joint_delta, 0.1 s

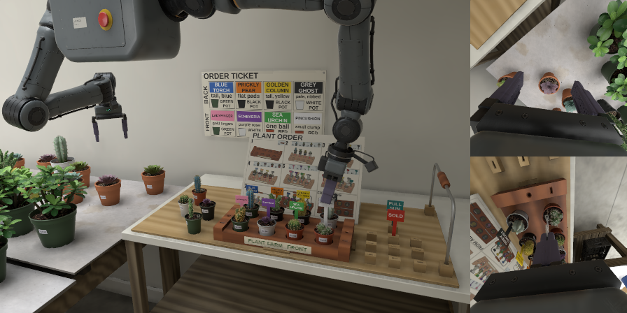R joints 39 86 -92 98 -38 4 -3, 232 -499 166, -4 22 -97, -99 -17 0, 1. L joints -35 6 9 138 37 -107 16, 213 346 272, 0 0 -100, -82 58 0, 94. Torso joints 711. Base. Camera -712 -786 567, 82 51 -27, 52 -85 -3

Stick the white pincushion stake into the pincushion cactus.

R496492498491507500498499
